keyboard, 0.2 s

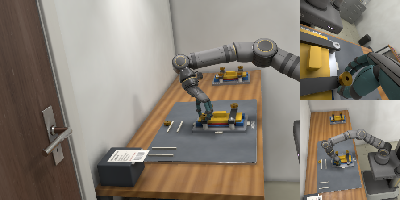R 136 501 1253, 0 100 0, 47 0 -88, 34, tips 12 16 104, 20 63 106, 6 63 105. Base. Camera 1338, -4 31 95, 99 14 0

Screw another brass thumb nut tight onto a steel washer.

> x9 thumb 0 4 0 index 0 -6 -1 middle 0 -5 0
